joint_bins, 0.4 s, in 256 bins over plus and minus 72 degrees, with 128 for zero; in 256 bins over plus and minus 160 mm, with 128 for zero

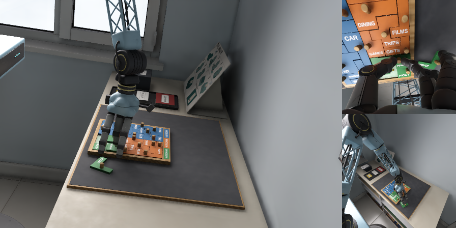R joints -34 46 -34 126 56 25 56, 561 30 59, -2 -6 -100, -18 -98 6, 9, tips 0 -17 175, 30 106 171, 0 15 178, -30 105 171. Torso joints 578. Base. Camera 622 -1199 706, 8 92 -39, 99 -2 15

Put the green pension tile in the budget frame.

129 129 129 128 129 127 127 17 128 124 129 128 128 128 128 134 130 128 128 128 128 128 128 128
